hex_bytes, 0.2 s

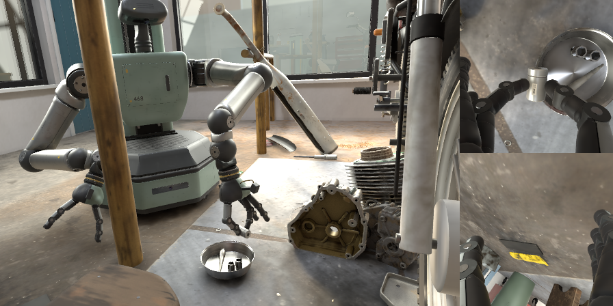R -504 460 878, -32 81 -50, 83 49 27, 126, tips 0 -75 145, 23 74 147, 0 74 147, -23 74 147. L 11 452 829, 18 97 -18, -73 1 -69, 17, tips 0 19 145, 23 -82 144, 0 -16 146, -23 -81 144. Camera 548, -2 26 96, 100 6 0

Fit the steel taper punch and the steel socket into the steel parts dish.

8008008008008008000008008008008008008008008008008008008008429CB83D7EA7FB7FAFB3800800800800800800800800800800800800
